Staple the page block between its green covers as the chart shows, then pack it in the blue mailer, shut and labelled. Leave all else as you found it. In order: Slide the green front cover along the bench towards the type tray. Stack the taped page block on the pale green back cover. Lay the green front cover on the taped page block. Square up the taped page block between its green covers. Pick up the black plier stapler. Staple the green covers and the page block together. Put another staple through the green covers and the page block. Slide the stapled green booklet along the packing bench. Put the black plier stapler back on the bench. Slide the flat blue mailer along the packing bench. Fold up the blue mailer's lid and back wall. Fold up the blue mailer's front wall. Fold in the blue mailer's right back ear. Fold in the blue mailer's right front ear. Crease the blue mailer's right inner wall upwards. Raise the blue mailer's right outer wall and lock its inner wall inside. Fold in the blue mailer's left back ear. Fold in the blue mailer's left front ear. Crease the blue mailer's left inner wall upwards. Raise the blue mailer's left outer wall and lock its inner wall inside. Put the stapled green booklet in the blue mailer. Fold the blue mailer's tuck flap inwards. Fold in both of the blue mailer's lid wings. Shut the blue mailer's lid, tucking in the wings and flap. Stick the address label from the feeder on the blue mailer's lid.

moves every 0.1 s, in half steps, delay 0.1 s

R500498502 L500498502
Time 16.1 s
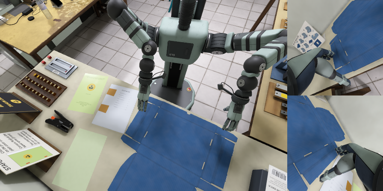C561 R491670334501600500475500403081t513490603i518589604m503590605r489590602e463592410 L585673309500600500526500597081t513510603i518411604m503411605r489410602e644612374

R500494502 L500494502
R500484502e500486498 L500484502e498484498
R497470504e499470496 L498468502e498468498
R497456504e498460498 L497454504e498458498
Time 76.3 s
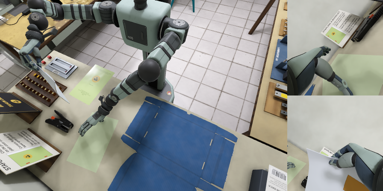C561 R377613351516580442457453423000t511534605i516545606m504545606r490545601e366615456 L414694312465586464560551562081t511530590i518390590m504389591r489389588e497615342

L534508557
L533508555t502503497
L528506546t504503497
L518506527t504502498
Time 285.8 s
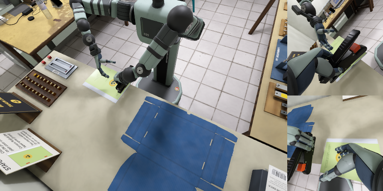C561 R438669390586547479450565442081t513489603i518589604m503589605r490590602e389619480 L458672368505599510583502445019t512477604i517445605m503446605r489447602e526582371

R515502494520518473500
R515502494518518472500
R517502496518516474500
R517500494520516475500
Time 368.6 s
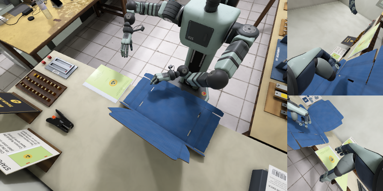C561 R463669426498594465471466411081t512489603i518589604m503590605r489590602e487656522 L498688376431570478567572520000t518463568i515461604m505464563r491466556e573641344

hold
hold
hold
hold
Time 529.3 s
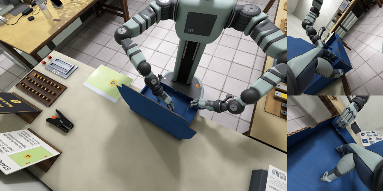C561 R519698342501600496578496437081t513491603i517589604m503590605r490590602e462629412 L562694336474596511587528460036t512481604i517434605m503431605r489434602e645626355

hold
Rm500482503
hold
Lt500497499
hold
Rt501502500
hold
Lr500502500
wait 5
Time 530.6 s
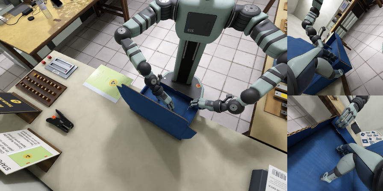C561 R519698343501600496578496437081t513492603i517589604m503590605r490590602e461629412 L562694336474596511587528460036t511481604i517434605m503431605r489434602e645626355

hold
Rm501481503 L496510501495504489500
Rm501481504 L496514501491510479500
L496514501489512474500t501498500e460482486
L496516499489510474500
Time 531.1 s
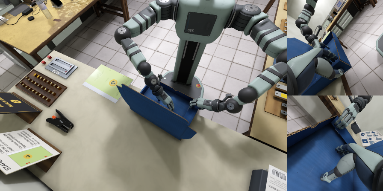C561 R519698343502600496578496437081t513492603i517589604m503590605r490590602e461629412 L562695336486599507587516453034t512480603i517435605m503432605r489434602e640622353

L496516499488506474500
Rm501481503 L498514500487502476500r501502500
L498512500487500478500
L498512500489500478500
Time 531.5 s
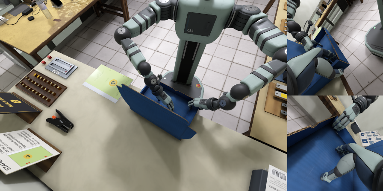C561 R519698343502600496578496437081t513492603i517589604m504590606r490590602e461629412 L562696336501600499587499450033t512479604i517435605m503433605r490435602e635619352

L498510500494500485500t501497500i500504500m500503501r500501500
hold
Rm501480502 L500506498t501497500
hold
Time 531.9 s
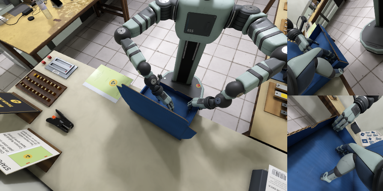C561 R519698342502600496578496437081t513492603i517589604m504590606r490590602e461629412 L562697336509599495586489450030t513478604i517437605m503435605r490436602e631616352

Lr500501500
Rm500481502 Lm500502499
hold
L502504498499498496500t500498500
L503504496497498493500
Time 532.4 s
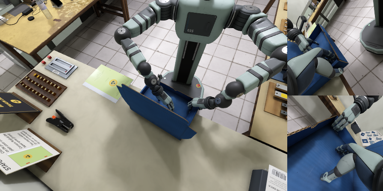C561 R519698342501600496578497437081t513492603i517589604m503590605r490590602e462629412 L562697336510599495586489450029t513478604i517437605m503435605r490436602e630616352

L503504496497500493500
Rm501480503 L505502497497500495500
L505502497497500495500
L503504496495498491500
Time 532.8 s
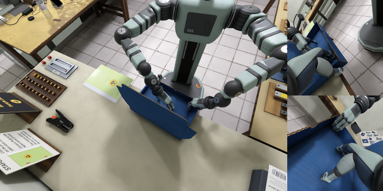C561 R519698342501600496578497437081t513492603i517589604m503590605r490590602e462629412 L563697336514599492585484450028t513476604i517436605m503435605r490436602e629615352

Rt500502500 L500506498494498487500r500501500
Rm500480503 L502508498493500489500m500502500
hold
Rm500479503
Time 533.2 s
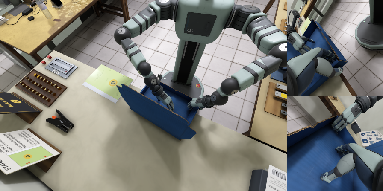C561 R519698343501600496578497437081t513492602i517589604m504591605r490590602e462629412 L563697336520597488584476451028t513476604i517436605m503435605r490435602e626613351

L500502498500500500500
hold
Rm501478503
Lt500498499i500506499m500504499
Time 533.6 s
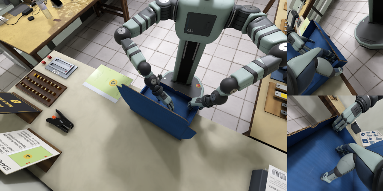C561 R519698343501600496578496437081t513492602i517589604m503591605r490590602e462629412 L563697336521597487584475451028t513476604i517436605m503435605r490436602e626612352

hold
Lm500504500
L503506496500498498500
L503514494497498492500
Rm500477503 L505520495492496485500
L505522495490496482500
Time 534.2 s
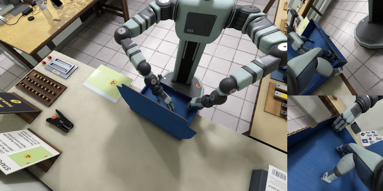C561 R519698343501600496578496437081t513492602i517589604m503591605r490590602e462629412 L563697336523596486583473451026t513475603i517437605m503436605r490436602e624612351

Rt500501501 L509522493494498485500i500503500m500502500
R492544513 L511522491497498490500i500503501r500501500
Rm501476502
hold
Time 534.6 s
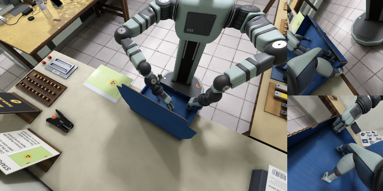C561 R519698343501600496578496437081t512493603i517589604m503591605r490590602e462629412 L562697336530594482581465453027t513477604i518439604m503437604r490436602e620611352

Rt501501500
Rm502476502
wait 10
Rm501475501
hold
hold
Rt501502500
hold
R492544515
hold
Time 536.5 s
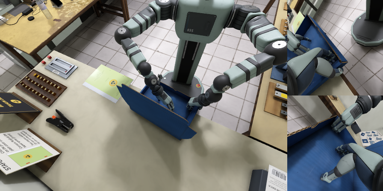C561 R519698343501600496577496437081t513492602i517589604m503590605r490590602e462629412 L562697336530594483581465453027t513477604i518439605m503437604r490436602e620611352

hold
Rm502475502
hold
Rm502474502
hold
Rm501474502
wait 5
Rm501473502
hold
L511522491498498498500
L509518491502498502500
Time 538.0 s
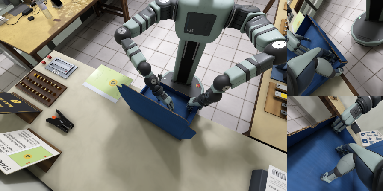C561 R519698343501600496578496437081t513492602i517589604m503590605r490590602e462629412 L562697336530594483581465453027t513477604i518439605m503437604r490436602e620611352

L507514493503500505500
L505510495505500507500
L501506494505498509500
L499502496505498509500m500502500
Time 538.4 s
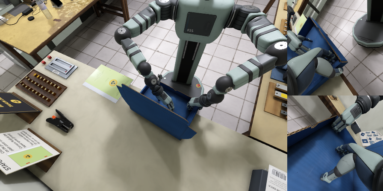C561 R519698342501600496578496437081t513492602i517589604m504590605r490590602e462629412 L562697336526595485583470452026t513477603i518439605m503437604r490436602e622612351

L496500497505500509500i500503499
Lt500498500
Li500504499r500501500
Rm501475503
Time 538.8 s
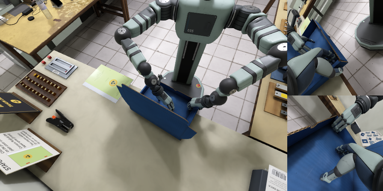C561 R519698342502600496578496437081t514492602i517589604m504589605r490590602e462629412 L562697336521597489584476451026t513476603i518439605m504437605r490437602e625612351

hold
Lt500499500i499503500
Lt500498500
Rt500502500m501476502 Lt500497500r500501500
L499502496500498500500t500496499i500504499m500503499
L501502496i500505499
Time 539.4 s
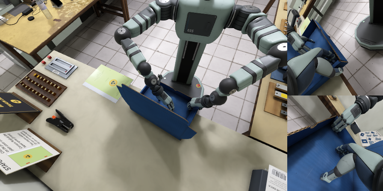C561 R519698342502600495578496437081t514492602i517589604m504588606r490590602e461629412 L562697336521597488584476451026t513477604i517439605m504437605r490437602e625612351

Rt499502501m501477502 L501502496498500500500t500496499m500504499r500501500
L503502494498500500500
Rm500477502 L503502494
L503502494t500498499
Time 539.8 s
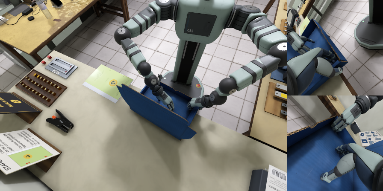C561 R519698342502600496577496437081t513492603i517589604m504588606r490590602e462629412 L563697336522597488584475451025t513475604i518439605m504437605r490437602e625612351

Rm500478502
hold
Lt500498500
hold
Rm501479501
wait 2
